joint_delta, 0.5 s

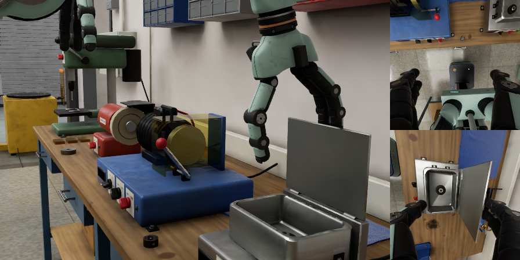R joints -5 46 2 46 -50 89 -19, 804 -260 299, 28 0 -96, 96 0 28, 128, tips 0 -76 176, 15 74 178, -15 74 178. L joints -32 20 -4 72 -57 119 78, 521 108 454, 0 0 -100, 0 -100 0, 152, tips 0 92 177, 15 -91 178, -15 -91 178. Torso joints 524. Camera 325 -810 433, 45 88 -18, 89 -45 1

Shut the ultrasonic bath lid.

R533387538760520291652501t500499500i500500500m500500500 L500500500502501498502500 T501
